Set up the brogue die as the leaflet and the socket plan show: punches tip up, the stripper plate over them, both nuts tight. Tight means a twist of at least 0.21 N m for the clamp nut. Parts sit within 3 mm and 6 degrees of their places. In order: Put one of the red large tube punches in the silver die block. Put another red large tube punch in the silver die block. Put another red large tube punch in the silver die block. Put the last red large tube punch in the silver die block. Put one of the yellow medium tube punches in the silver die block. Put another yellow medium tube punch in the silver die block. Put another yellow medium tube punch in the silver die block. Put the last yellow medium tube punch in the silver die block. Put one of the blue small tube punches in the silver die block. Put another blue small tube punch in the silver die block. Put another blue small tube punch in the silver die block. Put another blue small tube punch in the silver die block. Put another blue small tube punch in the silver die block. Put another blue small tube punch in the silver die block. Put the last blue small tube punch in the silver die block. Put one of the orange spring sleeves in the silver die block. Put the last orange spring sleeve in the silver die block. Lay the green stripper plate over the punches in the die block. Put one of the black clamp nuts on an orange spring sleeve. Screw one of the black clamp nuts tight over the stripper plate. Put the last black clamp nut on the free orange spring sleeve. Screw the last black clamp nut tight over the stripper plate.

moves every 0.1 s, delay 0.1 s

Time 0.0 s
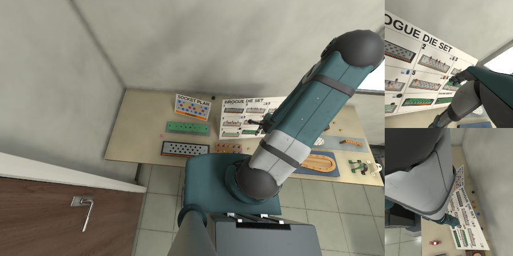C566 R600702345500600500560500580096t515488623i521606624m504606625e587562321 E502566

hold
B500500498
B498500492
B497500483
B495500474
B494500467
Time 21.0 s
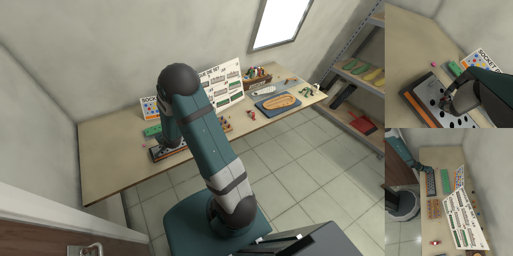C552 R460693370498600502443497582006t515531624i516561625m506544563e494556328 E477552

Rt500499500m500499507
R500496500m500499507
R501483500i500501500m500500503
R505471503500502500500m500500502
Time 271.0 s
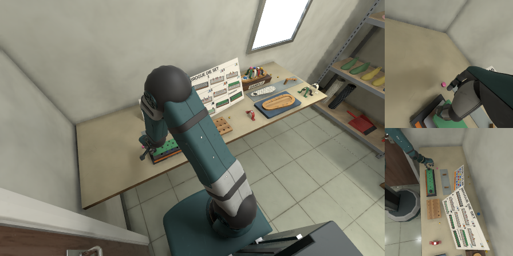C552 R443686362500600500431500572028t517519624i515579626m506544574e489553319 E477552

R517500503504496496500t501497500
R513500505506491494500
R507500503507488493500
R502500500508487494500t501499500
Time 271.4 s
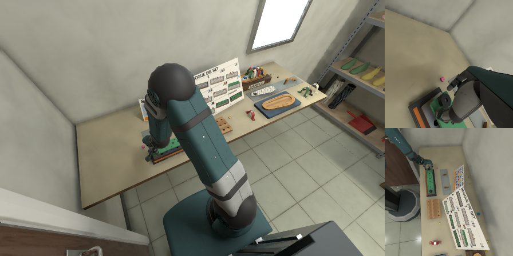C552 R449686363506600507425500566032t514515624i515579626m506544574e491552319 E477552

R500500499508486494500
R499501498509485494500
R499501498509485494500
R500501497510486495500
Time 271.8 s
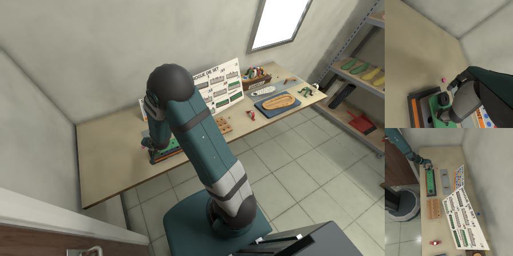C552 R449686363511598518414500552032t515515624i515579626m506544574e491552319 E477552

R500500497511486496500
R500500497512486496500
R500501498513486496500
R501502498512487496500
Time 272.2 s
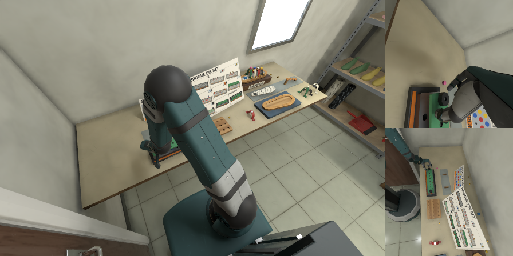C552 R449686362512592538405500531032t515514624i515579626m506544574e489552319 E477552

R501501498510489497500
R500501498509492498500
R500501498509493499500
R500501499507494499500
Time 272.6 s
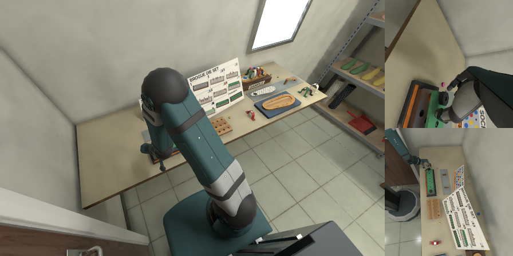C552 R449687362510585551402500518032t515514624i515579626m506544574e487554319 E477552

hold
hold
R501501498
R501501497
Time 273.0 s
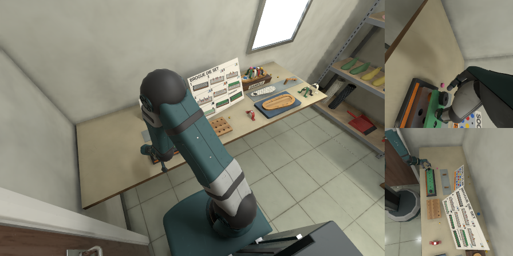C552 R449687362508582557401500513032t515514624i515579626m506544574e486555320 E477552

hold
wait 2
Rt500505500i500495500
hold
Rt500505500i500495500
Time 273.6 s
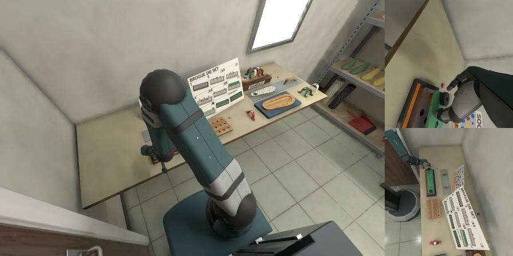C552 R449687361507582557401500513031t515515624i515578626m506544574e486555319 E477552

Rt500504500i500494500
Rt500503500i500494500
Rt500503500i500494500
Rt500503500i500494500
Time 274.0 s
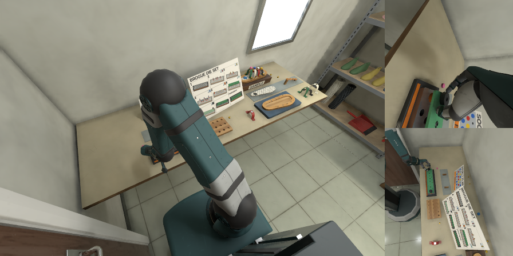C552 R449687361507582557401500513022t515521624i515571626m506544574e486555319 E477552

Rt500504500i500494500
Rt500504500i500496500
R501500500t500504500i500499499
Ri501493498
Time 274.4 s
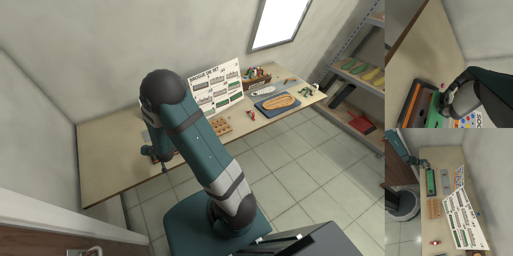C552 R449687361507582557401500513016t515525624i515567626m506544574e486555320 E477552

Rt501510498i502485496m500500498
Rt501517495i503477493m500500497
Rt501519494i503477492m500500497
R501500500498501500500m500500497
R501500501495504501500m500500497
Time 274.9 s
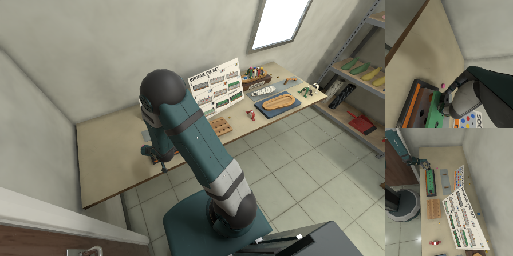C552 R449687361507582557401500513013t515527624i515565625m507544571e486555320 E477552

R501499502493506502500m500500497
R501499502492507502500m500500497
R501499503490509502500
R501498503488512503500t503518495m500500497
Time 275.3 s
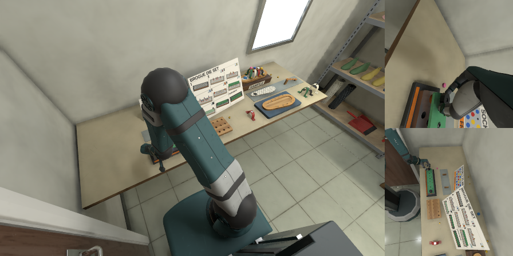C552 R449687361510587548402500521013t514526624i515564625m507544567e487554319 E477552

R501498504487514504500
R502499503487515504500m500500497
R502499503488515504500
R502499503489515505500
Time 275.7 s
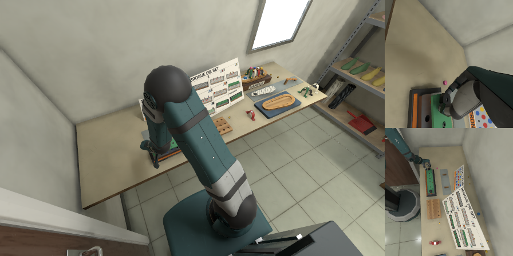C552 R449687362512595529408500539013t513526624i515564625m507544564e489552319 E477552

R503499503490515505500
R503499503490515505500t506519495m500501499
R503499502491515506500
R504499502492515506500
